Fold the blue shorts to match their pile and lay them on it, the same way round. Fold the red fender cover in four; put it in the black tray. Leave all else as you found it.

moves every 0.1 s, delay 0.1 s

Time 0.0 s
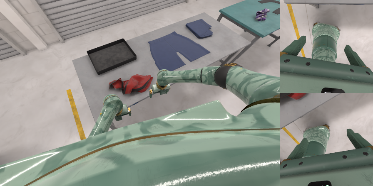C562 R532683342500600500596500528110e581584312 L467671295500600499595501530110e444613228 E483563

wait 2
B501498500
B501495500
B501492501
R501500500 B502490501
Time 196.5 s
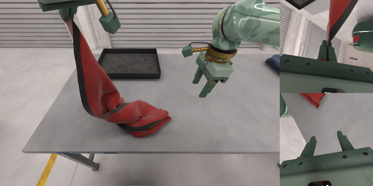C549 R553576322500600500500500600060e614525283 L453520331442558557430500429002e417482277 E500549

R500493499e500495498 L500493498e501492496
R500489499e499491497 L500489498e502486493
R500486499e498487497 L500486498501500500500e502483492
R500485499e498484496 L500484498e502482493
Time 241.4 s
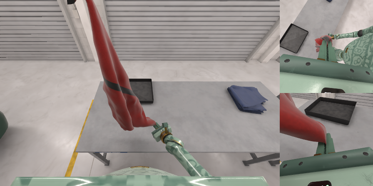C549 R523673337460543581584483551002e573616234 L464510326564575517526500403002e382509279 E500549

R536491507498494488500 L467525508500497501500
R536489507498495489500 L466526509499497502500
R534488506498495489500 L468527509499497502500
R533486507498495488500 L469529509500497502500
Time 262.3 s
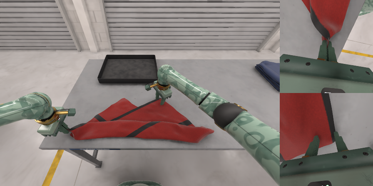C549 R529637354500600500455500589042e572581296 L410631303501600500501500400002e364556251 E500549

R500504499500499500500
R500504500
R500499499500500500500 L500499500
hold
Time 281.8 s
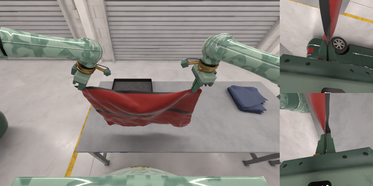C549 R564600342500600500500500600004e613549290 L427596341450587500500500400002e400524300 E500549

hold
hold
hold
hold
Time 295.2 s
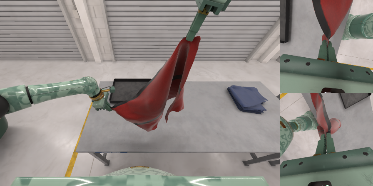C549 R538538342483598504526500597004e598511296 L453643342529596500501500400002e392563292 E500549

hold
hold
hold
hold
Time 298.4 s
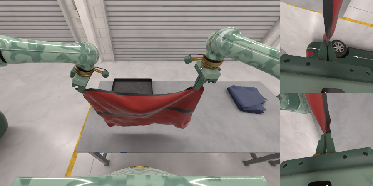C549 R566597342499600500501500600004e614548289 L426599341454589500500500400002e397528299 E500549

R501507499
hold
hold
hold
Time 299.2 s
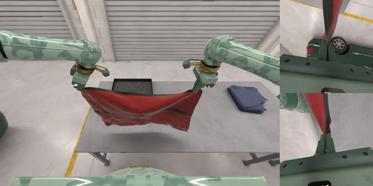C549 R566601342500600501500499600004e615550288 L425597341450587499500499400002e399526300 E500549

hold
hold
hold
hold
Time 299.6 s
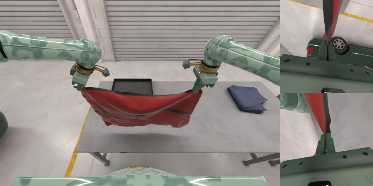C549 R566601342500600501500499600004e615550288 L425597341450587499500499400002e399526300 E500549

hold
hold
hold
hold
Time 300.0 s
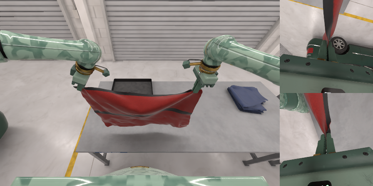C549 R566601342500600501500499600004e615550288 L425597341450587499500499400002e399526300 E500549

hold
hold
hold
hold
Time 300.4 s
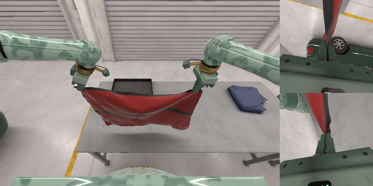C549 R566601342500600501500499600004e615550288 L425597341450587499500499400002e399526300 E500549

hold
hold
hold
hold
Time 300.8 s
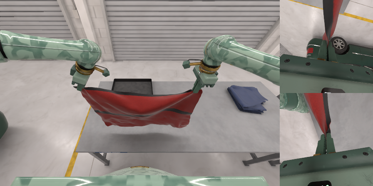C549 R566601342500600501500499600004e615550288 L425597341450587499500499400002e399526300 E500549

hold
hold
hold
hold
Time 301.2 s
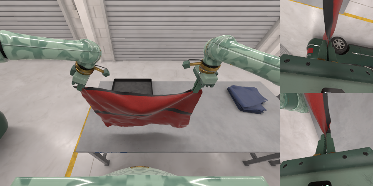C549 R566601342500600501500499600004e615550288 L425597341450587499500499400002e399526300 E500549

hold
hold
hold
hold
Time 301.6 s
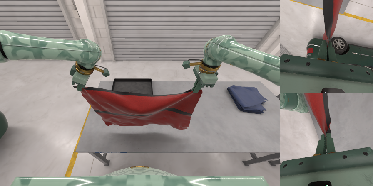C549 R566601342500600501500499600004e615550288 L425597341450587499500499400002e399526300 E500549

hold
hold
hold
hold
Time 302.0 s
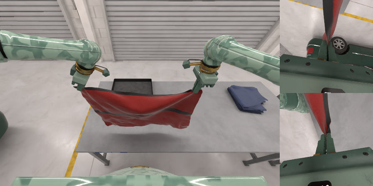C549 R566601342500600501500499600004e615550288 L425597341450587499500499400002e399526300 E500549

hold
hold
hold
hold
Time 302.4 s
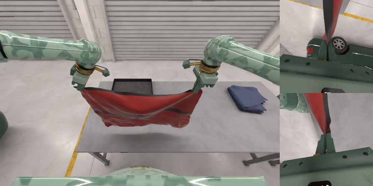C549 R566601342500600501500499600004e615550288 L425597341450587499500499400002e399526300 E500549

hold
hold
hold
hold
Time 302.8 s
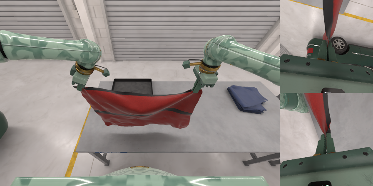C549 R566601342500600501500499600004e615550288 L425597341450587499500499400002e399526300 E500549

hold
B500498500
B501494500
B502488500
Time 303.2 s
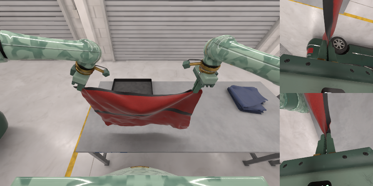C549 R566601342500600501500499600004e615550288 L426597341450587499500499400002e399526300 E500549

B502482500
L503499500500500501500 B503476500
B504471500
B504466500
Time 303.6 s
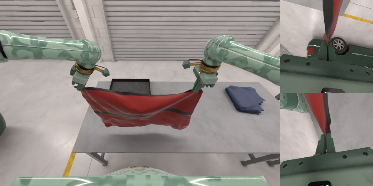C549 R566601342500600501500499600004e615550288 L426597341450587499500499400002e400526300 E500549

B504462500
B505458500
B506454499
B506450499
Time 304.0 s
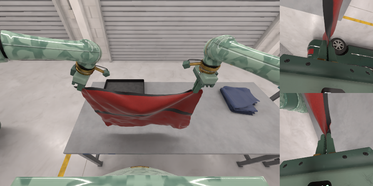C549 R566601342500600501500499600004e615550289 L426597341450587499500500400002e400526300 E500549

B506447500
B507445500
B507444500
B507443500
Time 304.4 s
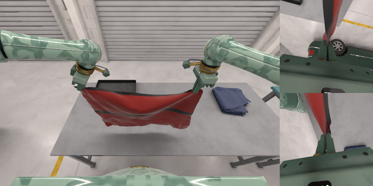C549 R566601342500600501500499600004e615550288 L425597341450586499500500400002e399526300 E500549

B507443500
B507442499
B507442499
B507444500
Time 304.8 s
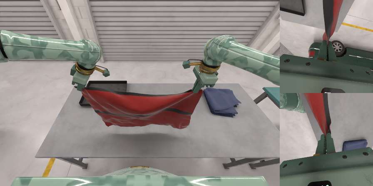C549 R566601342500600501500499600004e615550288 L426597341450587499500500400002e399526300 E500549

B507446500
B506449500
B506451500
B505455500
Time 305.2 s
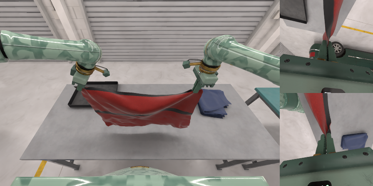C549 R566601342500600501500499600004e614550288 L425597341450586499500500400002e399526300 E500549

B505459499
B505464499
B504468500
B503473500
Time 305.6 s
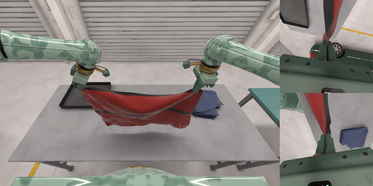C549 R566601342500600501500499600004e614550289 L425597341450586499500500400002e398526300 E500549

R498499499500500499500 B503478500
B502483500
B501489500
hold
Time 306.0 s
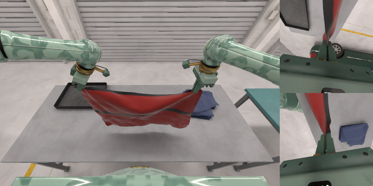C549 R566601342500600501500499600004e614550289 L425597341450586499500500400002e399526300 E500549

hold
hold
hold
hold
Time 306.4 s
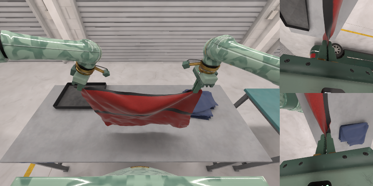C549 R566601342500600501500499600004e615550289 L426597341450587499500500400002e400526300 E500549

hold
hold
hold
hold
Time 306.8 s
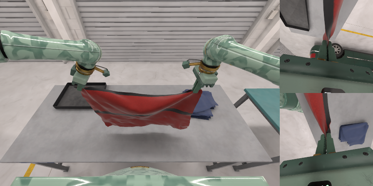C549 R566601342500600501500499600004e614550289 L425597341450586499500500400002e399526300 E500549

hold
hold
hold
hold
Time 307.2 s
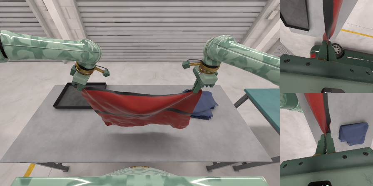C549 R566601342500600501500499600004e614550289 L425597341450586499500500400002e399526300 E500549

hold
hold
hold
hold
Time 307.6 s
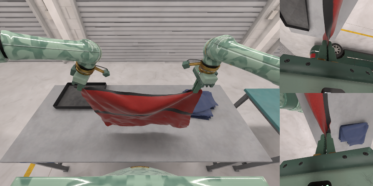C549 R566601342500600501500499600004e614550289 L425597341450586499500500400002e399526300 E500549

hold
hold
hold
hold
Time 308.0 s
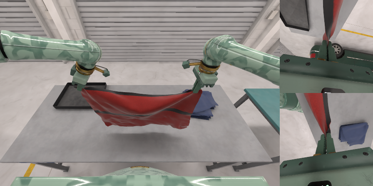C549 R566601342500600501500499600004e614550289 L425597341450586499500500400002e399526300 E500549

hold
hold
hold
hold
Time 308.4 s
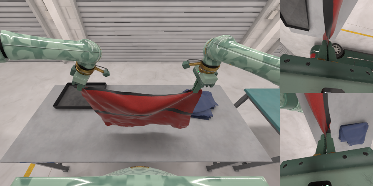C549 R566601342500600501500499600004e614550289 L425597341450586499500500400002e399526300 E500549

hold
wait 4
R500500492499500500500 L500499491499500500500
R500500483 L500500482
R501499474498500500500 L500500474498500500500
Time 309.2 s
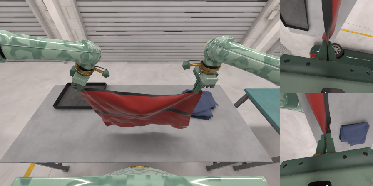C549 R566601340500600500500500600004e615549288 L426597339450586499500499400002e399525299 E500549

R501500469497499500500 L501500468497499500500
R501501468497499500500 L501501466497499500500
R501502468497500500500 L500503467497500500500
R500502468496500500500 L500504468497500500500
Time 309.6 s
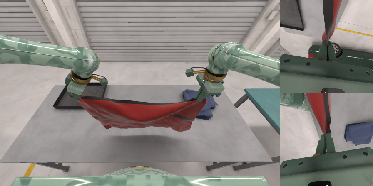C549 R566602327500600497499503600004e620549283 L426598326450587496501496400002e395523297 E500549

R500502468496499500500 L500504468497499500500
R501503469496499500500 L500504468496499500500
R501504468495500500500 L500505467495499500500
R500507466494500500500 L500508466494500500500
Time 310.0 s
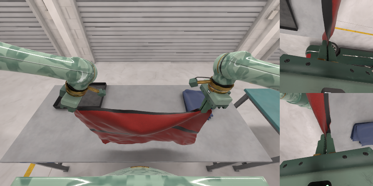C549 R567603314500600491499509600004e624548277 L426600312450586492501491400002e392521295 E500549

R500510464493500500500 L500510464493500500500
R500513464493500500500 L500513464493500500500e498511501
R500516466493500500500 L500516466493500500500
R500518474493500500500 L500518473493500500500
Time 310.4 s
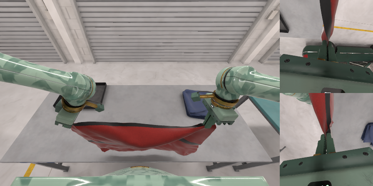C549 R567609298500598482499518598004e627549271 L426605297450585484501482402002e391524294 E500549

R500519483493500500500 L500519483493500500500
R501523497497500500500 L500523497497499500500
R500527509502500500500 L500527509502500499500
R500525517504500500500 L500525518504500499500
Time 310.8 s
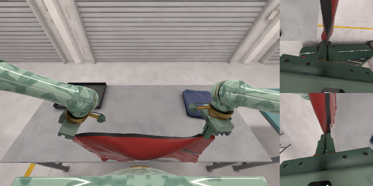C549 R567618294500597476499524597004e628553270 L426615292450584478502476403002e392531296 E500549

R499521522505500500500 L500521522505500500500
R499516527505500500500 L500516526505500500500
R500512530506500500500 L501512531506501500500
R500509532506500500500 L500510533506501500500
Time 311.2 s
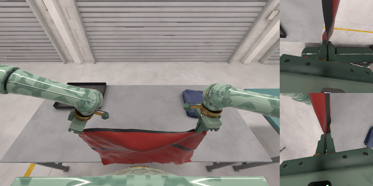C549 R567627304500598482499518598004e625558273 L426624302450585484502482402002e394538298 E500549

R500509532506500501500 L500510532506500499500
R500512530505500500500 L500512530505500499500
R499515527505500500500 L500514527505500500500
R499518525505500500500 L500518524505500500500
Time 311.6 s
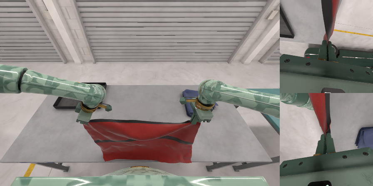C549 R567632317500599489499511599004e621561277 L426629316450586490502489401002e396542300 E500549

R500521523504500500500 L500521523504501500500
R500522522504500500500 L500523523504501500500
R499524521504500500500 L501524522504500499500
R499524522504500500500 L500524522504500499500
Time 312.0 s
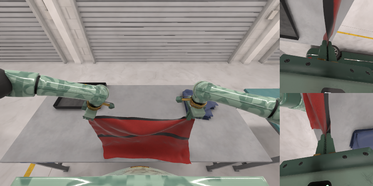C549 R567642328500600495499505600004e616567281 L426639326450586495502495400002e400549302 E500549

R500524522504500500500 L500524522505501500500
R500523522504500500500 L500523522504501500500
R500522522503500500500 L501523522503500499500
R499522523503500500500 L501522523503500499500
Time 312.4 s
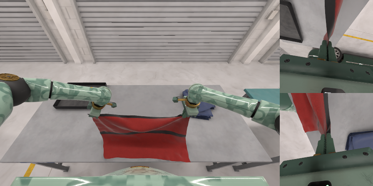C549 R566653337500600499499501600004e609573284 L426650336450586499501499400002e406558303 E500549

R499522522503500500500 L500522523
R500521522503500500500 L500522522503501500500
R500521523 L501521522
R499519521502500500500 L501519521502500500500
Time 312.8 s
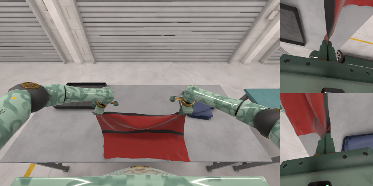C549 R566663347500600502499498600004e601578288 L426660345450586501501502400002e414566303 E500549

R499517518502500500500 L501518519502500500500
R500513515502500500500 L501514515
R500509510502500500500 L501509510502500499500
R500504505 L501504505
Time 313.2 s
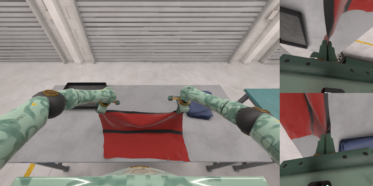C549 R566670355500600504499496600004e590582292 L426667353450586503501504400002e424574302 E500549

hold
R500499500
hold
hold
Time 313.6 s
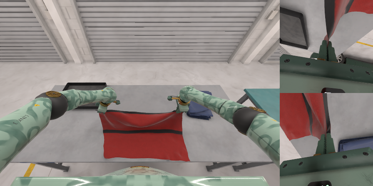C549 R566671356500600505499495600004e588583293 L426668354450587503502505400002e426575302 E500549

hold
hold
hold
Re503501500 L500499500e497500501
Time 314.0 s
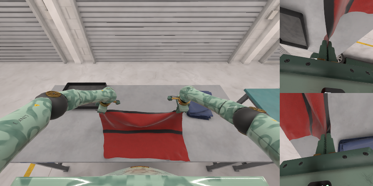C549 R566671356500600505499495600004e588583292 L426668354450587503502505400002e426575302 E500549

Le496501502
hold
Re505503500 Le494501502
Re507505500 Le492502502
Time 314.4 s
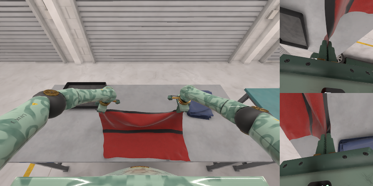C549 R566669356500600505499495600004e590582292 L426666354450587503502505400002e424574302 E500549

R500499499e508506500 L499499499e492503502
Re507505500 Le492502502
Re507506500 Le493503503
Re508507500 Le492504503
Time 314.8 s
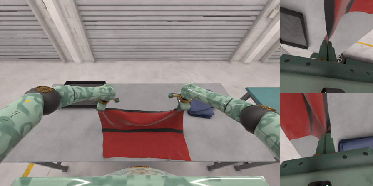C549 R566664355500600505499495600004e593579292 L426661354450587504502505400002e421570303 E500549

Re508508500 Le492504503
Re508509500 Le492505503
Re508509500 L500499499500500501500e491505502
Re509510500 Le491506503
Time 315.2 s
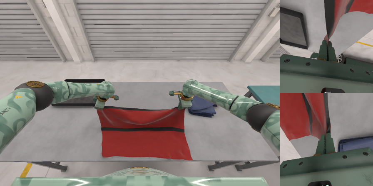C549 R566658355500600505499495600004e596576292 L426654353450587504502505400002e417565304 E500549

Re509510501 Le491506503
Re509510501 Le490506502
Re508511501 L499499500e491506502
Re508511501 Le491507502
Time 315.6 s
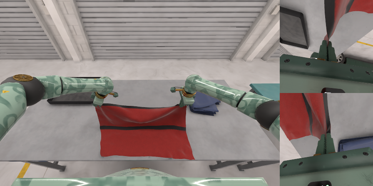C549 R566649354500600505499495600004e600572292 L426645352450586504501505400002e413559305 E500549

Re507512501 Le491507502
Re507512501 Le492507502
R500499500e507511501 Le492507502
Re507511502 Le492508502
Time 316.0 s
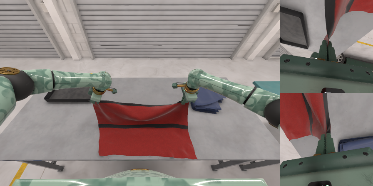C549 R566640353500600505499495600004e603568291 L426636352450586504501505400002e409553304 E500549

Re507512502 Le492508502
R500499499e506512502 Le493507502
Re506512502 Le493507501
Re505512502 Le494508501
